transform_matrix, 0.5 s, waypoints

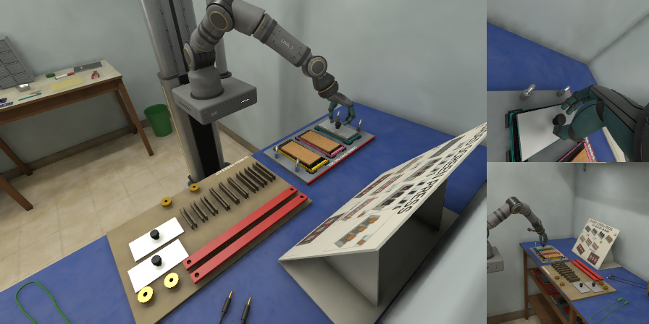R 549 253 844, 0 -1 -100, 80 59 -1, 29, tips 12 18 105, 20 60 106, 6 60 105. Base. Camera 945 -419 1288, -64 41 -64, 60 80 -9
matrix: -0.594 0.805 -0.004 0.549 0.805 0.593 -0.009 0.253 -0.005 -0.009 -1.000 0.844; gripper: 0.029; thumb: 0.012 0.018 0.105; index: 0.020 0.060 0.106; middle: 0.006 0.060 0.105
base: 0.000 0.000 0.000

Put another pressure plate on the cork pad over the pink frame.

matrix: -0.594 0.804 -0.003 0.549 0.804 0.594 -0.009 0.253 -0.006 -0.008 -1.000 0.886; gripper: 0.030; thumb: 0.012 0.019 0.105
